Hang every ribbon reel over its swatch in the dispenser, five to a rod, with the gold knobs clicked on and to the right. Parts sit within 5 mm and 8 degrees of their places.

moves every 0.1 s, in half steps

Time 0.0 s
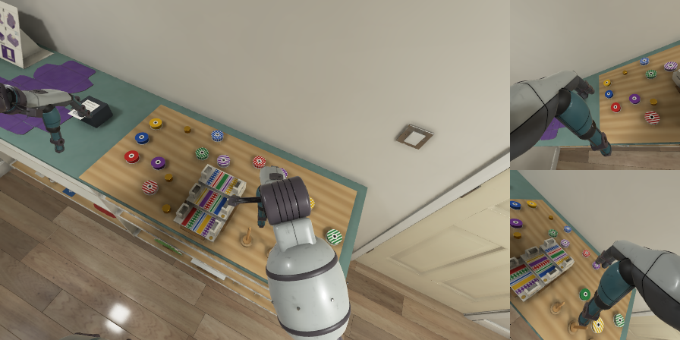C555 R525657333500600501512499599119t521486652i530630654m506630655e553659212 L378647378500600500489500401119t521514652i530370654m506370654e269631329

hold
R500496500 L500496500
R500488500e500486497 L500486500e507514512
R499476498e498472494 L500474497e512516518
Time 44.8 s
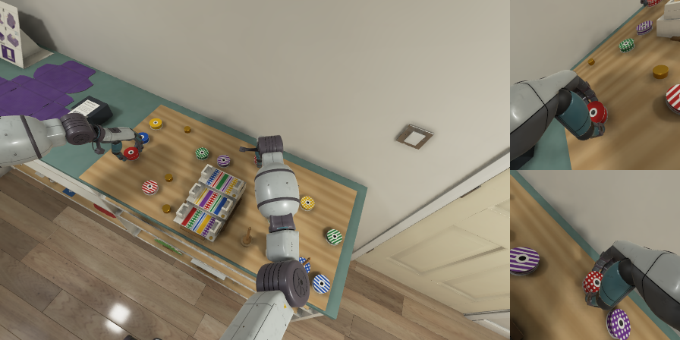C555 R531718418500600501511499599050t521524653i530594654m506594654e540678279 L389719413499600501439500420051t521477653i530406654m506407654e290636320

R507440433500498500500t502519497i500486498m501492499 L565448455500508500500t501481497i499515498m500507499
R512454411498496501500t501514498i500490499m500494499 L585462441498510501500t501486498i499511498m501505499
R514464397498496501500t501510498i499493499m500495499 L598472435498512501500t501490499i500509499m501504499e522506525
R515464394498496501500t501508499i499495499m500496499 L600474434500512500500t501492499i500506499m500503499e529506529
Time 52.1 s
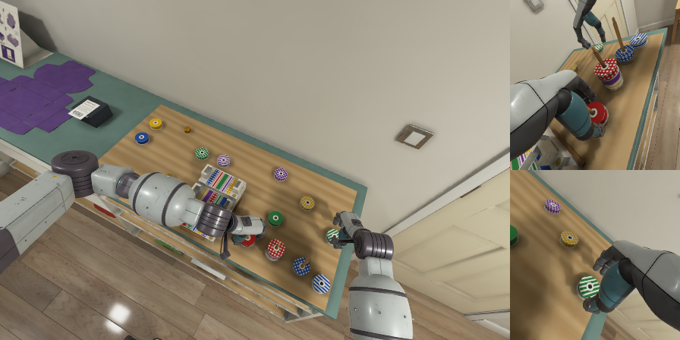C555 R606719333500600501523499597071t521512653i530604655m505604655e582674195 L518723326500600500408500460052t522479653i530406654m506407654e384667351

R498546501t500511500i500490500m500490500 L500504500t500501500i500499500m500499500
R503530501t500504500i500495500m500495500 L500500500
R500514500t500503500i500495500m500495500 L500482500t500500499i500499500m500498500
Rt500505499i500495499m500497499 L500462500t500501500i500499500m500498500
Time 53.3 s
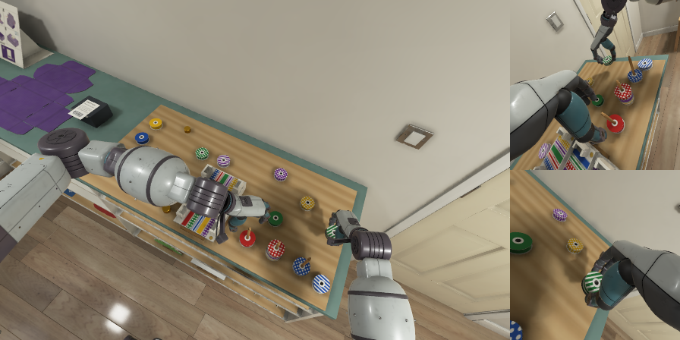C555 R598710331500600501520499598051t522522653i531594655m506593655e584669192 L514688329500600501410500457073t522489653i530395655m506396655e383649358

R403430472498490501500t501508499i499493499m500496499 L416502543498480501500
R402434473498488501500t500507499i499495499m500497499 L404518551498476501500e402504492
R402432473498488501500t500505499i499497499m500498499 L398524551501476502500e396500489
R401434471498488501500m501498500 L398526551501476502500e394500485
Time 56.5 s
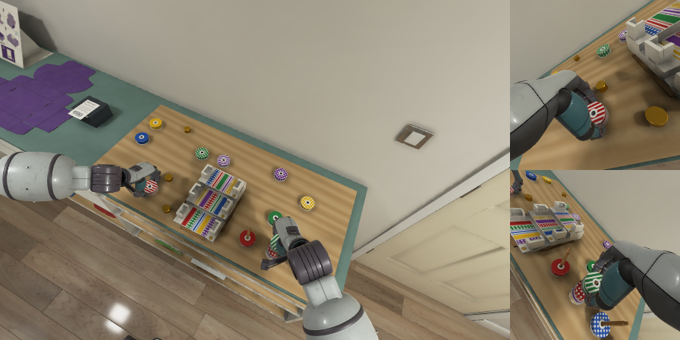C555 R543698315500600500499500600052t522521653i530593655m506593654e584667183 L415728378499600501470500405055t522481653i529405655m506405655e298646326

R498548501t500510499 L500496500t502466493i500521496m500511497
R500526500t501512499i499493499 L502478499t503459489i500526494m500514496
Rt501513499i499492499 L507456497t502466492i500522495m500512497
R500500500 L524436489500504500500t502471493i500520496
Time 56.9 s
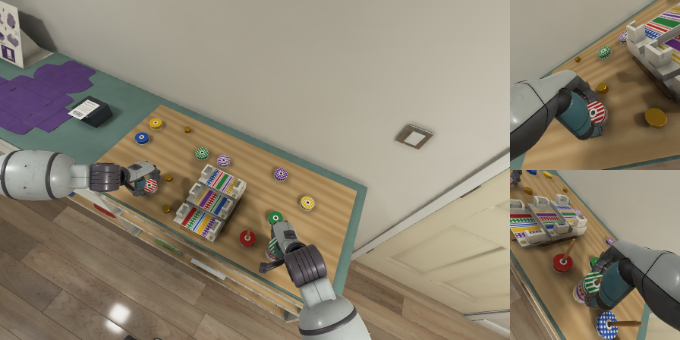C555 R543705315500600500499500600052t522521653i530593654m506593654e583669182 L415725378499600501470500405050t522477653i530407655m505406654e298645326

L545430477500508500500t501478496i499516497m501510498
Rt501512498i499493499 L572438465500512500500t501485497i499511498m501508498
Rt500511498 L592446455500514500500t501489499i499508499m501506499e557512546
Rt500510498i500494499 L603456450498516501500t501492499i500506499m500505499e569516554
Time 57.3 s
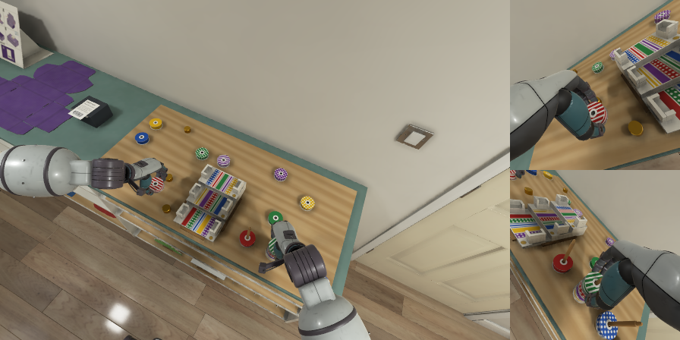C555 R542705315500600500499500600052t522521653i530593655m506593654e583669182 L428711371499600501463501407051t522478653i530407655m506406655e304646331

Rt500510499 L604456450498516501500t500493499i500505499m500504499e576516555
Rt501512499i500493499 L604458448500518500500t500494499i500503499e583518552
Rt501513498i499492499 L604458448500518500500i500503500m500503500e588516552
L604462448500518500500t500491499i500505500e593516549
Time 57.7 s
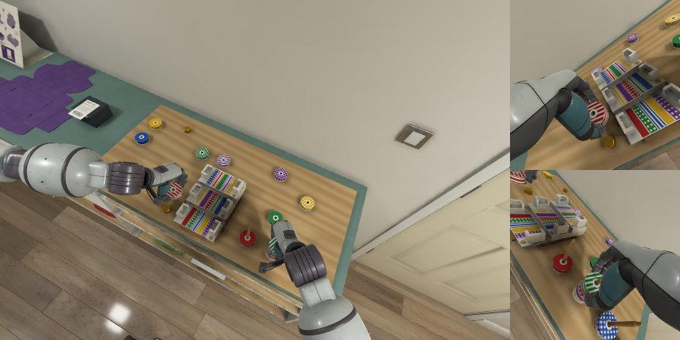C555 R543705315500600500499500600052t522521653i530593654m506593654e583669182 L447704362499600501454500411052t522480653i530407654m506407654e321649342

Rt501513498 L604464450499518498500t501486498i500508499m500505499e601514546
Rt501512499 L604466450499518498500t501485498m500506498e603512541
L606468449500518500500t501487499e609510540
L605470447500518500500t500489499i499506499m501504499e613506536
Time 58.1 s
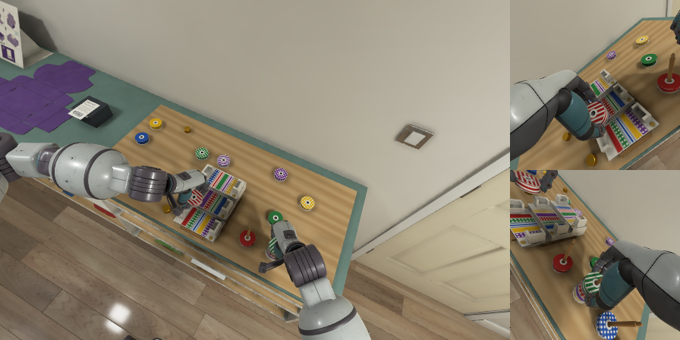C555 R543705315500600500499500600052t522521653i530593655m506593654e583669182 L470696351499600501442500419051t522479653i530408655m505407654e342652351

L605472447500516500500t500490499i499505499e615504530
Rt501511498i499493499 L604470448499516498500t500491499e615500524
L602470449499518498500i500504499e610496520
Rt500510498i500494499 L585476456500516500500e594496512
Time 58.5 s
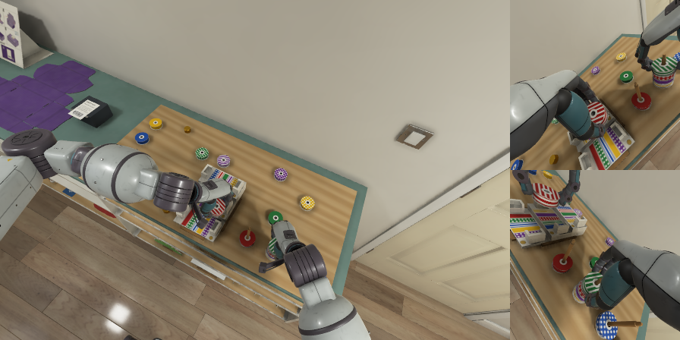C555 R543705315500600500499500600052t522521653i530593655m506593654e583670182 L489691342499600500434500425052t522479653i530407654m506407655e365652357

Rt500511499i500493499 L565482468500510500500e571496507
Rt500513499i500492499 L534490482499506498500t500489499i500506500
Rt501514498m500495499 L510498493499502498500
Lt501488498
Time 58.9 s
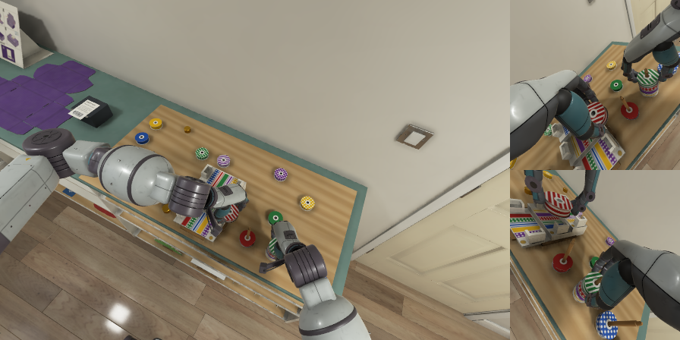C555 R543705315500600500499500600052t521521653i530593655m506593654e583669182 L500688336499600500429500430052t522479653i530407655m506407655e374651357

Rt501512498 Lt500490499
Rt501511499i499493499 Lt500492499i499505499
R502502499t500506500i500496500m500498500 Lt500494499i499504499m500503499
R502504499t500501500i501500500m501500500 Li499503499
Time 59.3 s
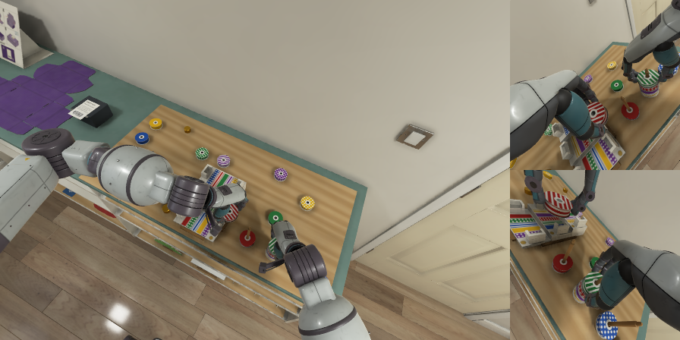C555 R543705315500600501499499600052t522521653i530594655m505593655e583669182 L500688336500600500429500429052t522480653i530407655m506407655e374651357

Rt500500499i500501500m500501500
Rt500499500 Lt501489499i500505499m500504499
R500492500i499501500m500501500 Lt501485498i500508499m500505499
R500476500t500499500i500501500m500502500 Lt501484498i500509499m500506499
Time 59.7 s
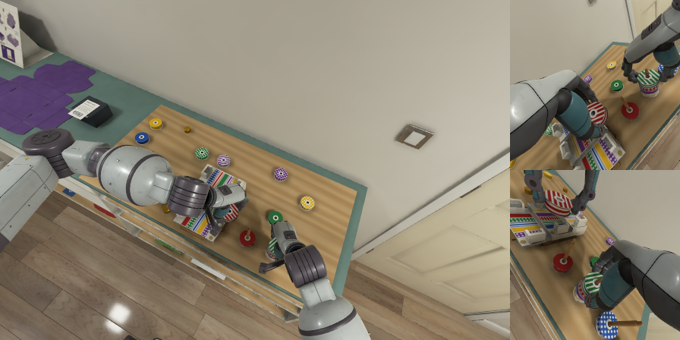C555 R543705315500600500499500600055t521519653i530595655m505595655e583669182 L500688336500600500429500429052t522479653i530407654m506407654e374651357

R501450502t500496500i500505500m500506500
R503428503t500492500i500508500m500508500 Lt501486498
R512422508i500508500m500508500 Lt501487498i500508499
R526434514 Lt500489499i500507499m501505499
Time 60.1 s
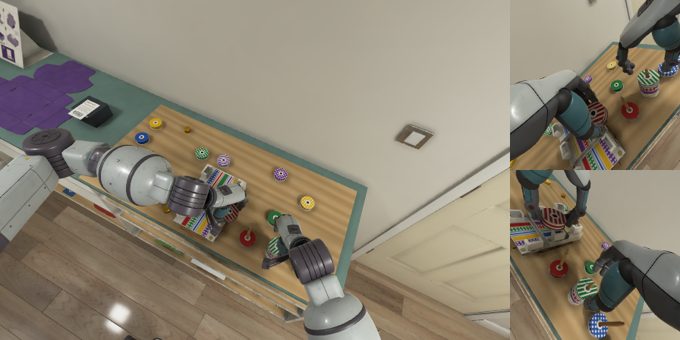C555 R544693315500600501499499600069t521513653i530602655m505602655e585666185 L500687336500600500429500429051t522479653i530407655m506407655e374651357

R547462525 Lt500490499i499506499
R569488539
R586510548500502500500 L513498494500502500500t500491499i499505499m500504499
R595520553 L531494486500506500500
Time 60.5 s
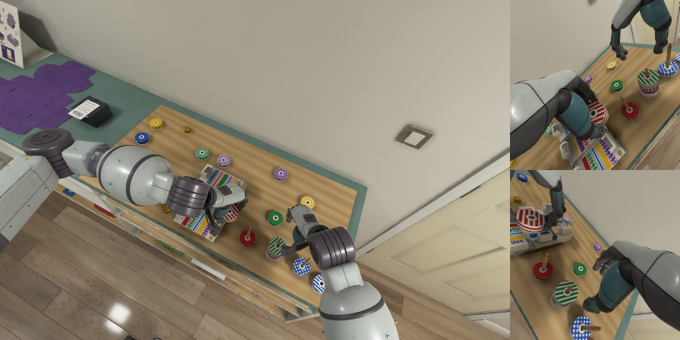C555 R556688322500600500499500600073t521511653i530604655m505605655e586665190 L500687336500600500429500430052t522479653i529407655m506407655e375651357

R598522554 L558490473500510500500
R599524551 L581490460500512500500e586494500
R599526551 L596492451500514500500e601494495
R599526551501502497500 L603494450500516500500e606494491
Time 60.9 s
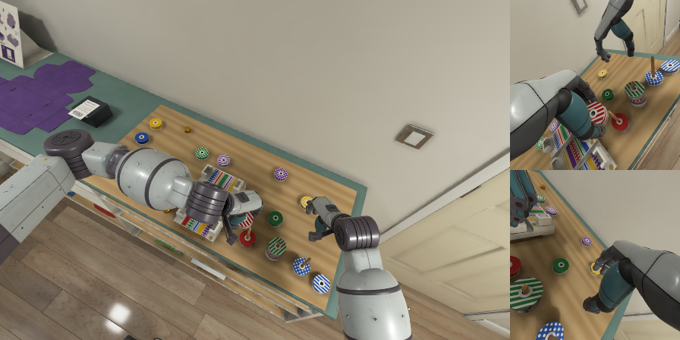C555 R576693333499600500499500600073t521511653i530604655m505605655e585667197 L515686329499600500424499436052t522479653i529407654m506407655e390651357

R596524555 L604494450502518499500e603496485
R595524553501504497500 L603496450502518499500e602496482
R598522554 L602494449501518497500e599494476
R597524552 L602496449499518498500e596494473
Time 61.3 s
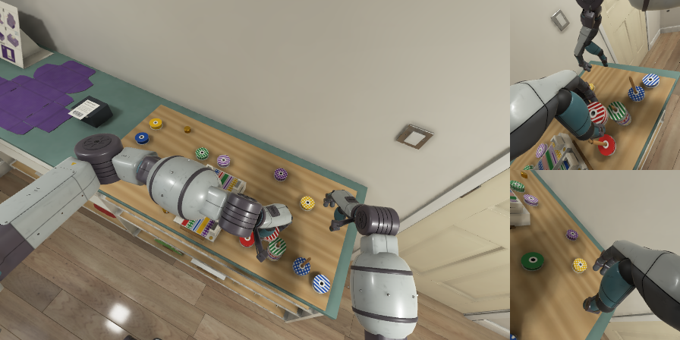C555 R595697343500600500501500600073t521511653i530604655m505605655e584669208 L536685319499600501416499445052t522479653i529407654m506407655e411649354

R597524552502502499500 L604494448499518498500e594492470
R594524551 L604496450499516498500e594492465
R585522546 L599496452501516497500
R568516537 L592500455501514497500
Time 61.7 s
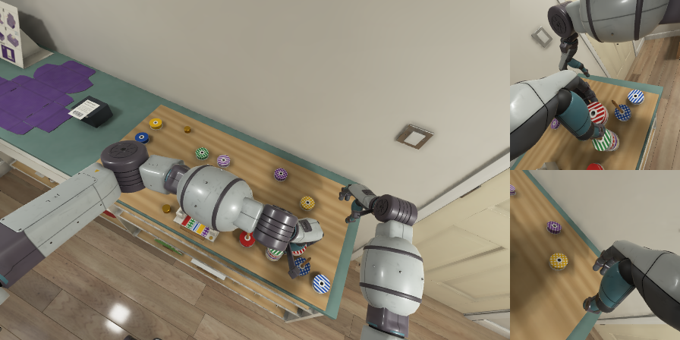C555 R614702354499600500502500600073t521511653i530604655m505605655e582669222 L557684309499600500410499456052t522479653i529407654m506407655e431647347

R544510524 L571510463499512498500
R518504511 L546524475499508498500e535498480
R503502503 L523536487e513494494
L509540496501502497500
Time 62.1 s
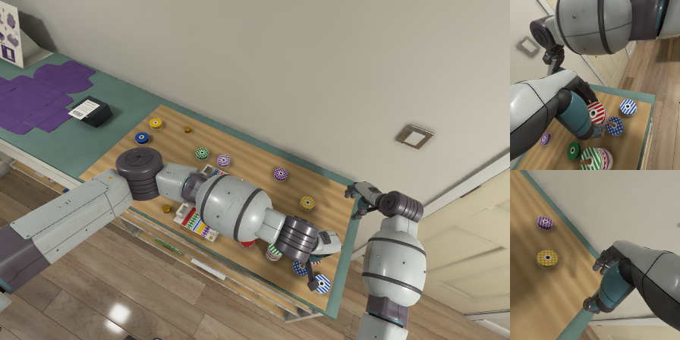C555 R619703357499600501502499600073t521511653i530604655m505605655e581668227 L567687303499600500408499461052t522479653i529407654m506407655e440646342

L503550501
L501560502
L501578502e490540492
L499596498e489548490
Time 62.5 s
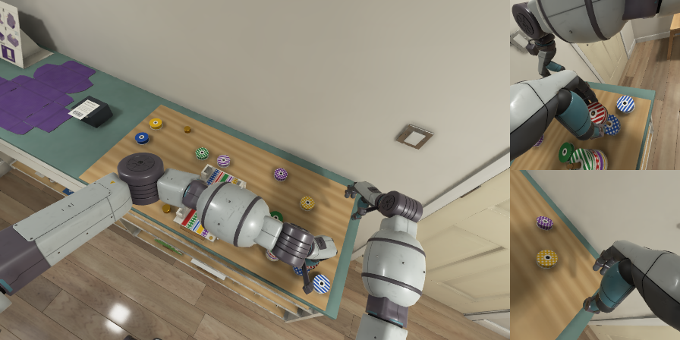C555 R619703357500600501502499600073t521511653i530604655m505605655e581668227 L568700303499600501408500462052t522479653i529407654m506407655e439652341

L498596501e490548487
L497582499e490542489
L500550500
L500526500
